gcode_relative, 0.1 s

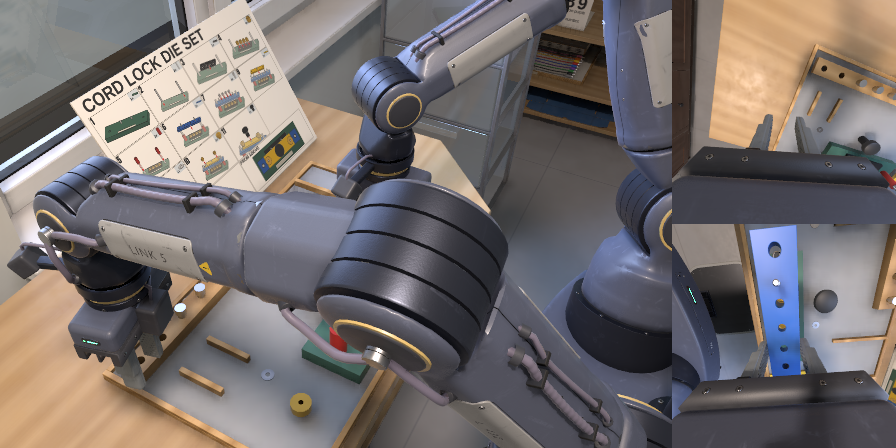R 393 -22 144, 0 0 -100, 100 -1 0, 44. L 530 293 161, 0 0 -100, 24 -97 0, 32. Base. Camera 147 561 740, 35 -65 -67, -88 -47 0

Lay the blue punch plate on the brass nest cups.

T1 G91 G1 X0.9 Y0.6 Z-4.2 A0.0 B0.0 C0.0 S34.0
